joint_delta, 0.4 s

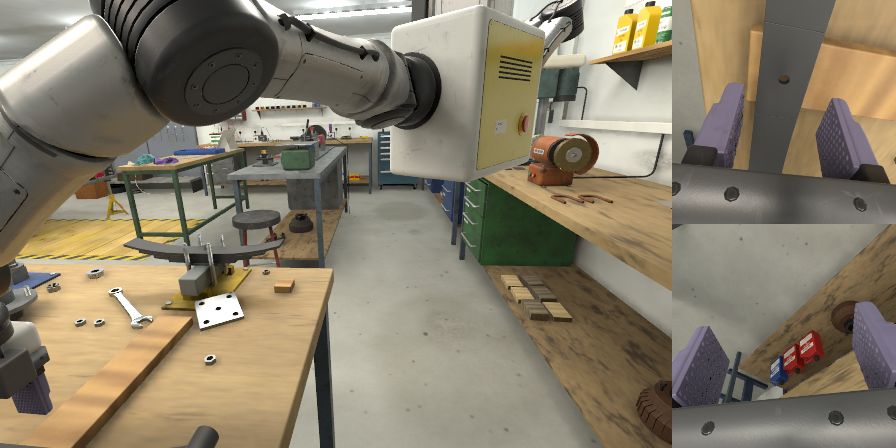R joints 20 125 -22 139 114 -68 31, 275 -415 336, 0 0 -100, 0 -100 0, 94. L joints 71 112 -113 80 107 -52 -1, 110 783 78, 0 0 -100, 63 -78 0, 56. Torso joints 441. Base. Camera -347 710 383, 70 -65 -30, -69 -72 -4

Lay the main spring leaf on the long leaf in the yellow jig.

L515460422471529559491500
